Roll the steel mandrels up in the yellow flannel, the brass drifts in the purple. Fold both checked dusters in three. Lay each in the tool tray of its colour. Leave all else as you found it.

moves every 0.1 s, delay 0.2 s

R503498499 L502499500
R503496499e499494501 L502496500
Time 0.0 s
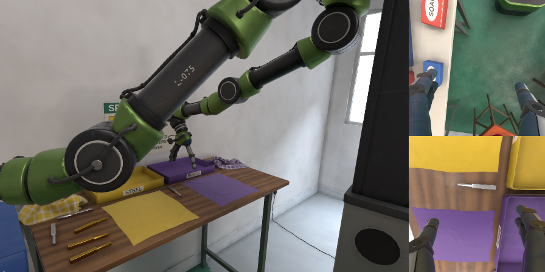C512 R478591523500600500425500566126t500425646i512574647m488574647e530505487 L390600323500600500575500434126t500575645i512426647m488426647e462530346

R503489499e499488501 L502489500e498489500
R503480498e501485499 L501480500e498481500
R504470498e500476500 L502471500e498475500
R504466498e498469501 L502466500e499471501
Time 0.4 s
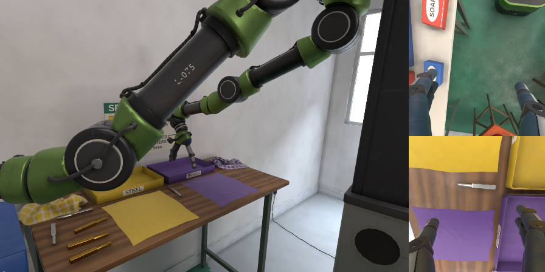C512 R478589523501600500425500566126t500425646i512574647m488574647e530503487 L390598323500600500575500434126t500575645i512426647m488426647e462528346

R504464498e497464502 L502464500e499469501
R504465499e497463502 L502466500e498468500
R504469499e499468501 L501470500e497467500
R503478499e498470501 L501479500e496470500
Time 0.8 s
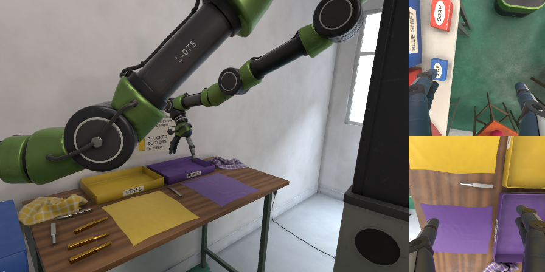C512 R478577523501600500425501566126t500425646i512574647m488574647e530494487 L390586323500600500575500434126t500575645i512426647m488426647e462519346

Re498479501 Le496480500
Re498487501
Re499494501
R503497499e499497501
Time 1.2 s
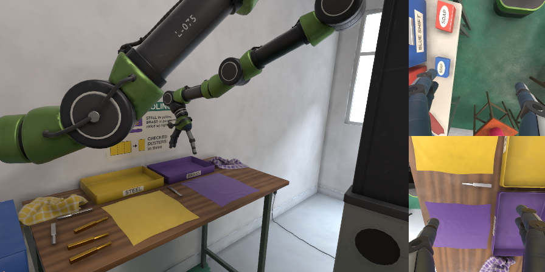C512 R478573523501600500425500566126t500425646i512574647m488574647e530487487 L390583323500600500575500434126t500575645i512426647m488426647e462512346

Re499497501
hold
Rt500503500i500497500m500497500 L502498501t500497500i500504500m500504500
R503500498500498501500t500512500i500489500m500489500 L501501506500498502500t500488500i500512500m500512500
R501503497501495502500i500488500m500488500 L500505513501495505500t500488500i500512500m500512500
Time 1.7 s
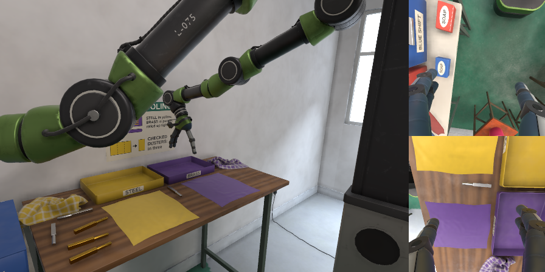C512 R478573523501600500425501566126t500425646i512574647m488574647e530487487 L390582323500600500575500434126t500575645i512426647m488426647e462512346

R499506495501490503500t500511499i500489499m500489499 L500510524501491508500t500489500i500511500m500511500
R498509495502486504500t500511499i500490499m500490499 L500513532502487510500t500489500i500511500m500511500
R498510494502484505500t500511500i500489500m500489500 L501515538502484511500t500489500i500511500m500511500
R498511493502483504500t500512500i500488500m500488500 L502515539503482511500t500489500i500511500m500511500
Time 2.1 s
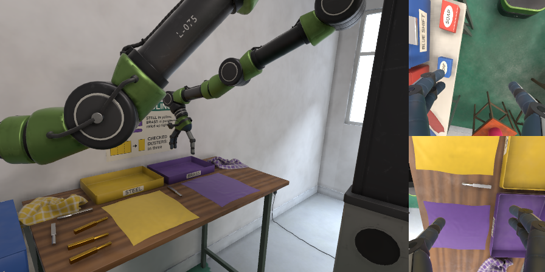C512 R477575523499600501421499562103t500439646i512559647m488559647e530489485 L389585327495600501578504438103t500561646i512441647m488441647e464514348

R498511493502482504500t500513500i500487500m500487500 L505515540503482511500t500489500i500511500m500511500
R497510493502482504500t500512500i500488500m500488500 L507513539504481510500t500489500i500511500m500511500
R498510493502482504500t500512500i500488500m500488500 L509513539504481509500t500489500i500511500m500511500
R499510492502482503500t500512500i500488500m500488500 L511512538505481507500t500489500i500512500m500512500
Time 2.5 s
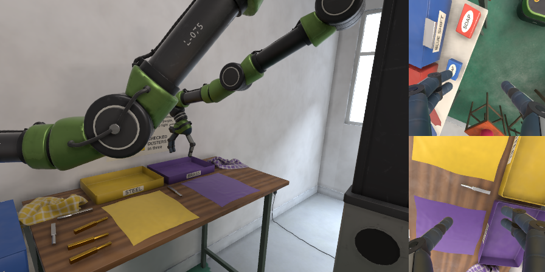C512 R475579521494600502411494546073t500454645i512545646m488545646e531493482 L390590340483599501588516454076t500547646i512454647m488454647e471519352

R499510492502481502500t500512500i500488500m500488500 L514511537505481506500t500488500i500512500m500512500
R499509492502481502500t500505500i500497500m500497500 L516510536505481505500t500488500i500512500m500512500
R500509491501481502500t500507499i500495499m500495499 L518509535505480504500t500494499i500505499m500505499
R501509492501481502500t500503500i500497500m500497500 L520509535505480503500t500497500i500503500m500503500
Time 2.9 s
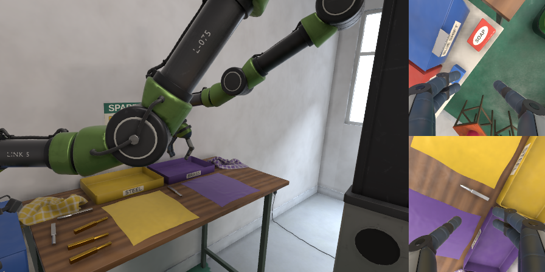C512 R474582519490600502404490526045t500469646i512531647m488531647e532497478 L393594352475597501594525475048t500533646i512468647m488468647e477523356

R501509492501481501500t500504500i500495500m500495500 L523508534505480502500t500494498i500505499m500505499
R502508492502481500500t500500501i500499500m500499500 L525507534505481501500t500486496i500511498m500511498
R502508492502481500500t500510498i500493499m500493499 L528506533505481499500t500498500i500502500m500502500
R503508491502480499500t500501500i500498500m500498500 L529506532505481498500
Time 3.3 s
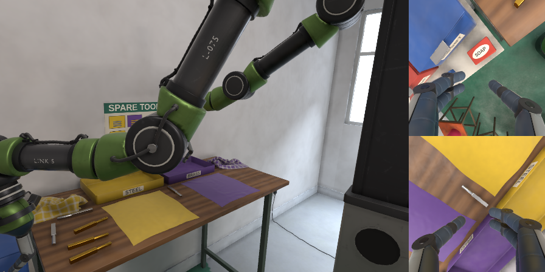C512 R473585516488599501401488506037t500473645i512527646m488527646e534501475 L399597363471596500596529497034t500526645i512475646m488475646e485527358

R503507492501480499500t500506498i500496499m500496499 L532505531505480497500t500506502
R504507491501480499500t500496501i500501501m500501501 L534505531505480496500
R505507492501481498500 L536503530505481495500
R505507492502481498500 L538503530505481494500
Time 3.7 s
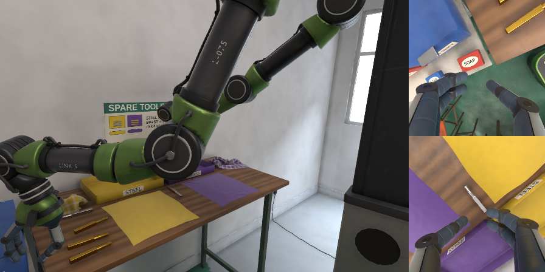C512 R474588513490599500402490481029t500478644i512524646m488524646e535504471 L409599374474597498594526522033t500525645i512476646m488476646e493530359

R506506492502480497500 L540502528504482492500
R506506492502480497500 L542501528504482491500
R506505493501480496500 L543499527504482490500
R507505494501481496500 L545499526504483489500
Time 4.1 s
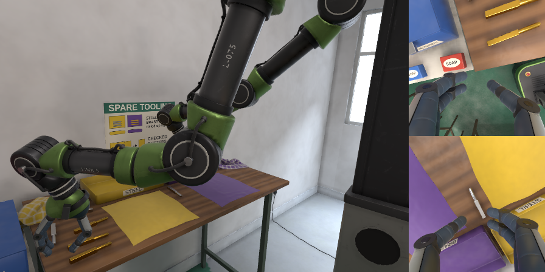C512 R474591511492600499407492463034t500474646i512525647m488525647e537508467 L420600382481598498590519540033t500526645i512475646m488475646e501533360

R506504494501482496500 L543498523503484489500
R507504494501484496500 L539497520503487490500
R506503496502487497500 L532497515502490492500
R505502497501491498500 L524497511502493494500
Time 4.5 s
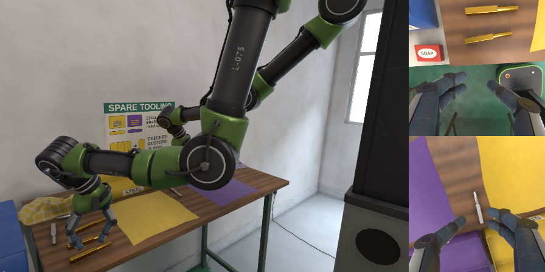C512 R476592509497600499417497444034t500474646i512525647m488525647e539511464 L434600390492600499582507557033t500526645i512475646m488475646e508534359

R503501498501495499500 L515498506501495496500
R502500499
L504499501
hold
